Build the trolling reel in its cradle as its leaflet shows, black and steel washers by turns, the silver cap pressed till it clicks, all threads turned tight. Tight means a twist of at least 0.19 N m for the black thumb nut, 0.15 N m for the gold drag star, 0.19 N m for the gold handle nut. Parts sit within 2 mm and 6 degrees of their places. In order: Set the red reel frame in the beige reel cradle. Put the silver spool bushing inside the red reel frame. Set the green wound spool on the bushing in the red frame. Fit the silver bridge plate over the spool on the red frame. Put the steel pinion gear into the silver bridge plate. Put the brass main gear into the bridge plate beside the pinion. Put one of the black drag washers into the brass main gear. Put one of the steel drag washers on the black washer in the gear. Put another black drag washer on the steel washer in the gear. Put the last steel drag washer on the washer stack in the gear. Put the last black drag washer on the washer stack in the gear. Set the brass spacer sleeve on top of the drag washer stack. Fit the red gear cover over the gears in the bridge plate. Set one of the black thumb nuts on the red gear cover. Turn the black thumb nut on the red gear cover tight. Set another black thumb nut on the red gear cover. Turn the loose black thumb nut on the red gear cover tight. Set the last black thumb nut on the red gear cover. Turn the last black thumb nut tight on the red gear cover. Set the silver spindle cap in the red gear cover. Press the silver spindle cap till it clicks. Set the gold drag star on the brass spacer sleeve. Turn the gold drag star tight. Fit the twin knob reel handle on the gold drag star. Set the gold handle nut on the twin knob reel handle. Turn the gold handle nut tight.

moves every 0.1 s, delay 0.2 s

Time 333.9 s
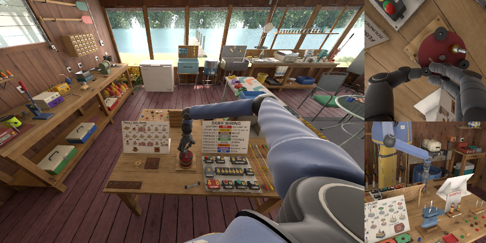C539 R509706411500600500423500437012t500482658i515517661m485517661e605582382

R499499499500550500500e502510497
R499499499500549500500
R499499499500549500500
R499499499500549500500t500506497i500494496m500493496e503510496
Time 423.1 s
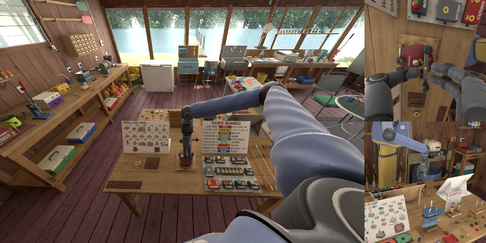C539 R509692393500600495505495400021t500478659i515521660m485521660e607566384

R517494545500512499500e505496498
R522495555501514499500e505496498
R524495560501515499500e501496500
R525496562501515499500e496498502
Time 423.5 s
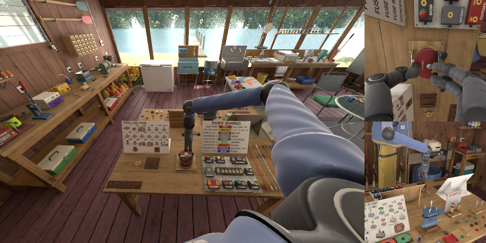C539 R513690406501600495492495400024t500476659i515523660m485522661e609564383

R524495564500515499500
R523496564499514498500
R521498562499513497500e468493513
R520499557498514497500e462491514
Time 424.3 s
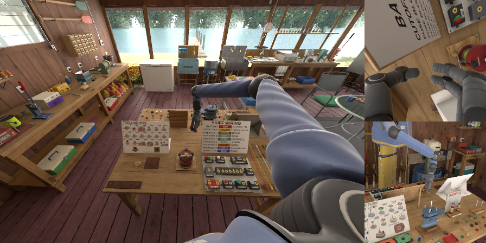C539 R532688457502599489452491413024t500476659i515523660m485522661e594560388

R526507533499515495500e445517508
R528509522499507496500
R532509515499500498500
R540511510499494499500
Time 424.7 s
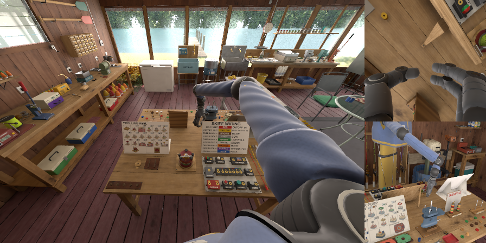C539 R544692475504599484429491431024t500476659i515523660m485522661e574564392

R546515506499489500500
R544516500500486501500
R541516492500484502500
R545521484499479503500
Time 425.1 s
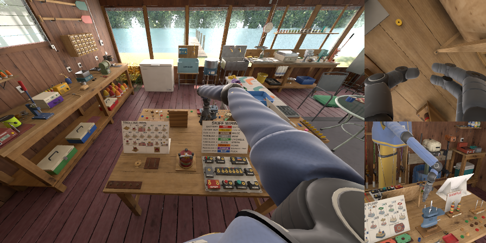C539 R560697481505598481433489426024t500476659i515523660m485522661e564573392

R549526479499474504500e529517494
R552530479499470505500e528525491
R553531481499469506500e521531491
R546528484498471506500e507531492
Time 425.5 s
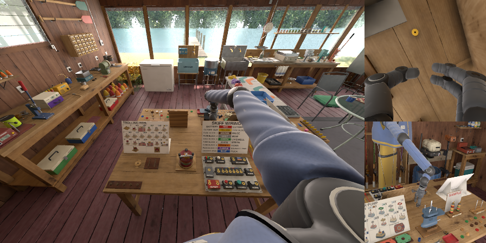C539 R578706478506598481458485410024t500476659i515523660m485522661e576576390

R538523488499475505500e501529494
R526515491500482503500
R518509493500489502500
R508502495500494501500
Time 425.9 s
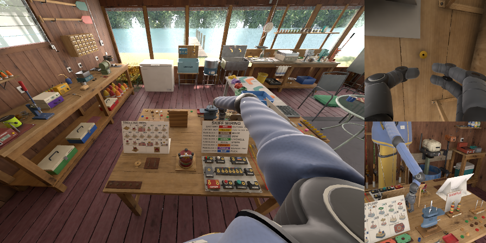C539 R597719473506598481500481402024t500476659i515523660m485522661e585584387

hold
hold
hold
hold
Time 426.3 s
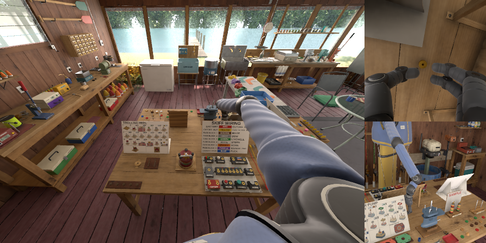C539 R602722472506598481511481402024t500476659i515523660m485522661e586586386

hold
hold
R499498495
R499497494
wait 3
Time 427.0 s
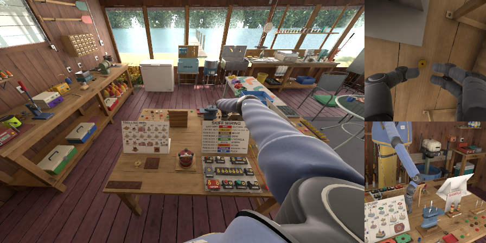C539 R602722472506598481511481402024t500476659i515523660m485522661e587585386

R502505497
R503513497
R502520497
R501520497
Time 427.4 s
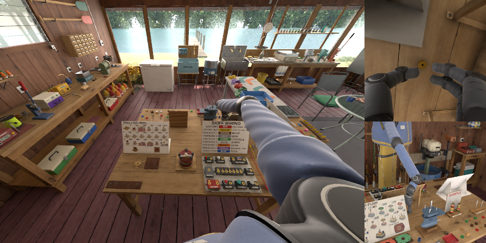C539 R603724472506598481511481402024t500476659i515523660m485522661e586586387

R500516496
R500510496t500505500i500496500m500495500
R500504495t500506500i500495500
R500500495i500495500m500494500
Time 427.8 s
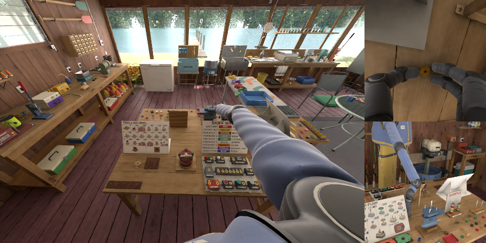C539 R603732472506598481511480403024t500476659i515523660m485522660e578599384

Rt500503500i500495500m500495499
Rt500498500i500495500m500500499
Rt500504497i500496498m500495497
Rt500510494i500492495m500490495
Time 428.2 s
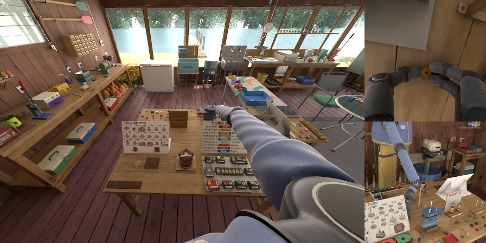C539 R604733473506598482511481402013t500481659i515517660m485517661e576602384

Rt500515491i500489493m500486493
hold
R499497495t500512495i500488494m500484492
R499491495
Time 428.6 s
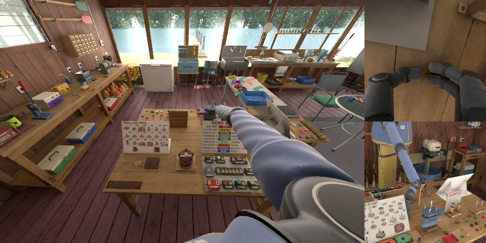C539 R604733473506598481511481402009t500484655i515516659m485517660e576602384

R498484495i500487493
R494480496i500488493
R489481496t500508497i500490494m500486492
R477481499t500505499i500493495m500489493
